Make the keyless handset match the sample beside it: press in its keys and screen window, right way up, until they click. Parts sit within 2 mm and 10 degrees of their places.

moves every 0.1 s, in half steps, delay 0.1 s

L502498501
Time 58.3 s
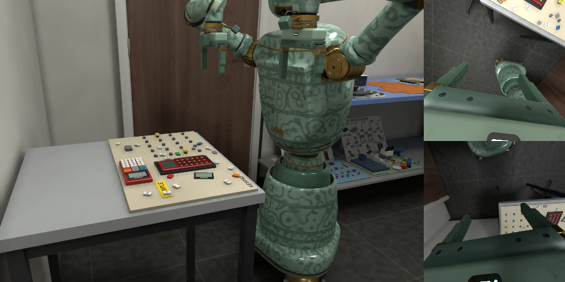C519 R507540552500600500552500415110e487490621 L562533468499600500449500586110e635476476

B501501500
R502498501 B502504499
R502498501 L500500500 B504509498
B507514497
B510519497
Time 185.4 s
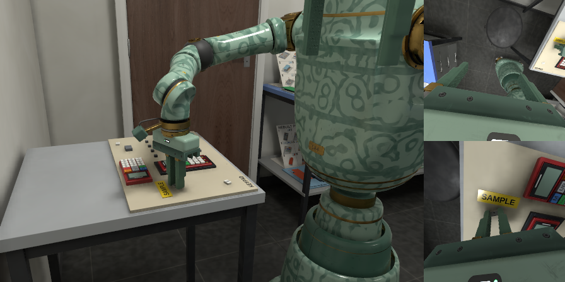C519 R487589426501600500427500568017e495519496 L543508346500600500462500593110e615448347

R513464525500508500500
R527476552500520500500
R542486581500530500500
R552490603500538500500
R557500612501542498500
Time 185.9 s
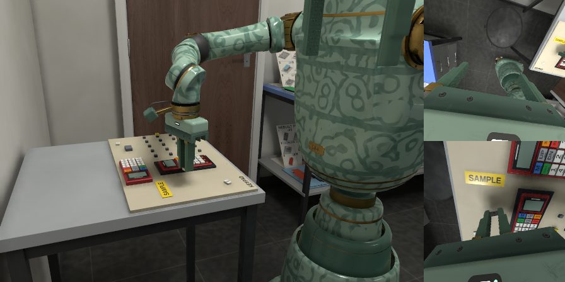C519 R495583441500600500441500581017e492517512 L543508346500600500462500593110e615448347

R554508604501540498500
R544512582501530498500
R531512558501522498500
R517508530
hold
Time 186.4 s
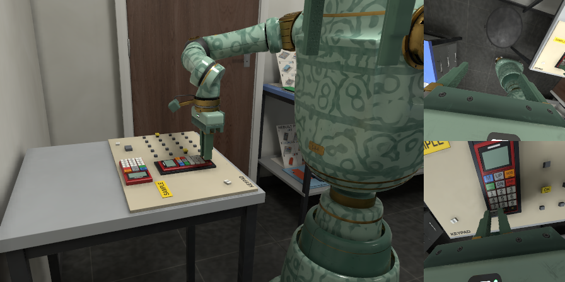C519 R505585459501600499462501593017e494520530 L543508346500600500462500593110e615448347

R502500501
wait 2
R500502500502502501500
R498506499
R500508500
R502508501
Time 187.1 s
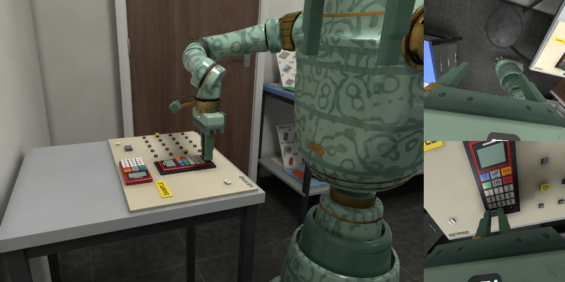C519 R505586459501600500463500593017e494521529 L543508346500600500462500593110e615448347

hold
R500502500500500500505
hold
hold
hold
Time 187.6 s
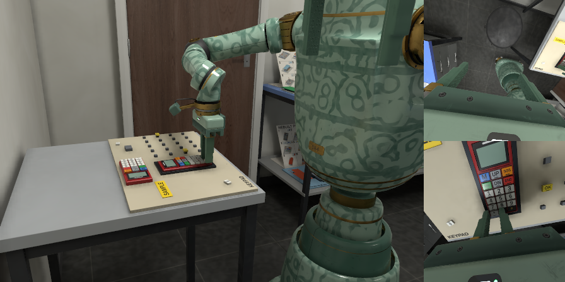C519 R505587459501600500463500593022e494521529 L543508346500600500462500593110e615448347

R500498500
R500492500
R502486501500500500479
R501488503
hold
hold
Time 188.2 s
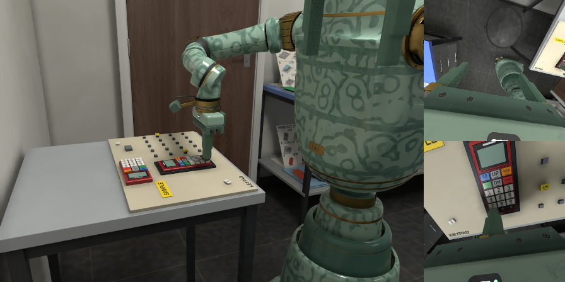C519 R505585459501600500463500593000e494520530 L543508346500600500462500593110e615448347

hold
R500508500
R500518500
R502524501
R502522501
R502522501
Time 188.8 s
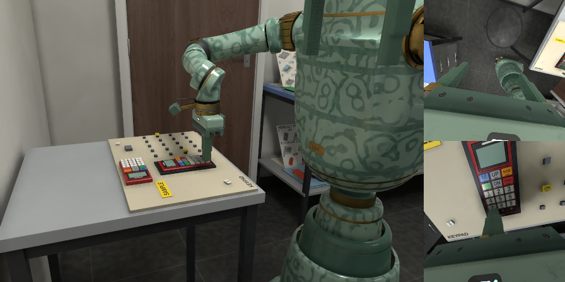C519 R505587459500600500463500593000e495521529 L543508346499600500462500593110e615448347

hold
hold
hold
R502502501
R503484497501500498524
R511476481499494497500
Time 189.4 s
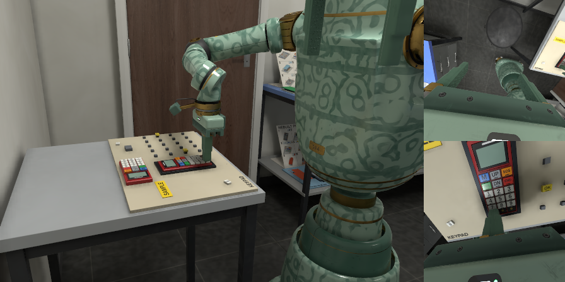C519 R505587459500600501463500593000e494521529 L543508346500600500462500593110e615448347

R522476462498488499500
R534486439500482500500
R543494421500476500500
R546502413500474500500
R544508419500476500500
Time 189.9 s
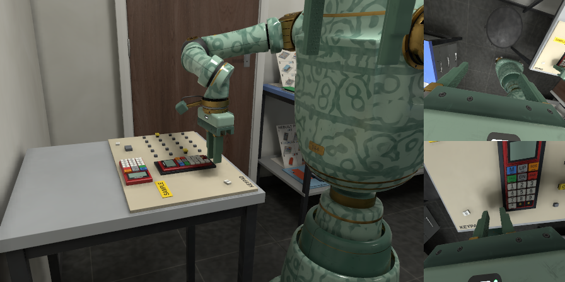C519 R512583445501600500450500586024e493520511 L543508346500600500462500593110e615448347

R533512438499482502500
R523512460497488501500
R511508481498494499500
hold
hold
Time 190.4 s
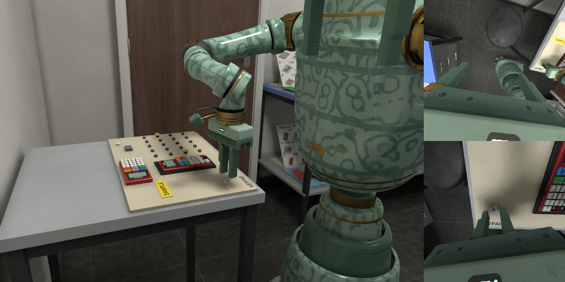C519 R518586433501600500440500580024e495522500 L543508346500600500462500593110e615448347

R502498501
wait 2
R500500500
hold
R500502500
R500510500
R499520502
R499522502
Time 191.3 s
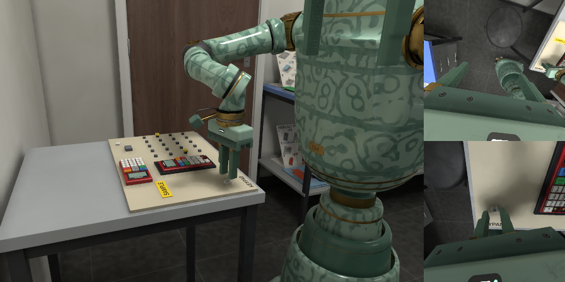C519 R518587433501600500440501580024e495523500 L543508346500600500462500593110e615448347

R498518499
R500510500
R500504500500500500491
hold
hold
